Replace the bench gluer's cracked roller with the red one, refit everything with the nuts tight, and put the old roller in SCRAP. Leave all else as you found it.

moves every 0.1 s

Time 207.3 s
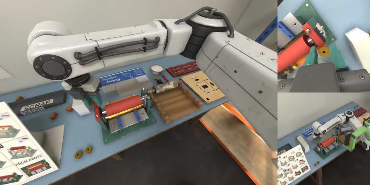C550 R451579303500600500400500497034e537521317 E475550

R500499500500443500500
R500500500500443500500e499502500
R500500499500444500500
R500499499500444500500
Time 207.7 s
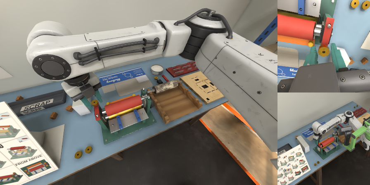C550 R451579303500600500435500424034e536522317 E475550

R500499500500444500500e499504500
R500500500500447500466
R500500500500465500500e500500500
R500500500500489500500
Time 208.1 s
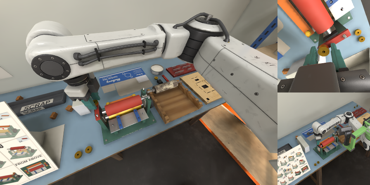C550 R451579303500600500499500400034e536524317 E475550

R500499500500520500500
R500500500500544500500e501497500
R500500500500554500500
R501500499500556500500e501496500
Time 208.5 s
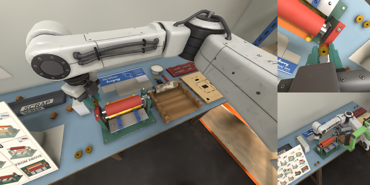C550 R451579303500600500451500413026e536523317 E475550

R500500499500557500500
R500500499500557500500e501497500
R500500499500557500500
R500500499500557500500e501496500
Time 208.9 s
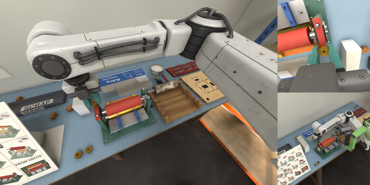C550 R451579303500600500403500478026e536522317 E475550

R500500499500557500500
R500500499500557500500e499493499
R500500499500557500500
R500500499500557500500
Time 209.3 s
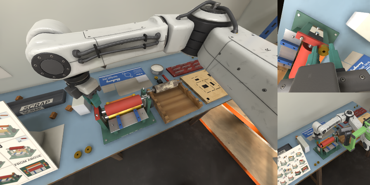C550 R451578303500600500418500558026e537519317 E475550

R499500499500557500500e500496500
R499500499500556500500
R499500499500556500500e498493499
R499500499500557500500
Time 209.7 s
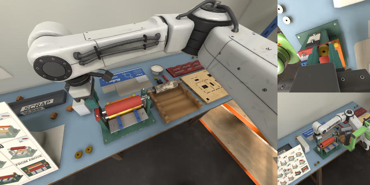C550 R452579303500600500487500599026e536518317 E475550

R499500499500557500500
R499500500500557500500e498494499
R499500500500557500500
R499500500500557500500
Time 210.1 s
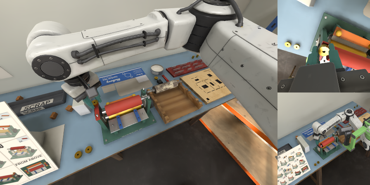C550 R452579303500600500565500576026e536515317 E475550

R499500500500557500500e499494499
R499500500500557500500
R499500500500557500500e500493499
R499500500500557500510
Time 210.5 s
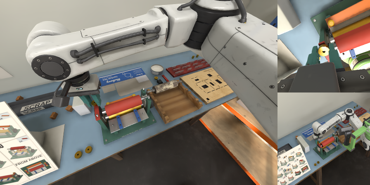C550 R451579303500600500600500502026e536513316 E475550

R500500500501557500508e498490498
R500500500501553500500
R500500500500533500500
R500500500500512500500
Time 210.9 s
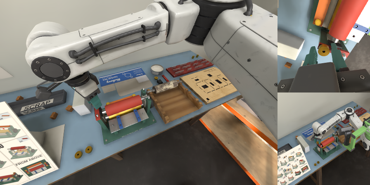C550 R451579303500600500578500438036e536510316 E475550

R500500500500502500500
hold
hold
hold
R500499500500477500500
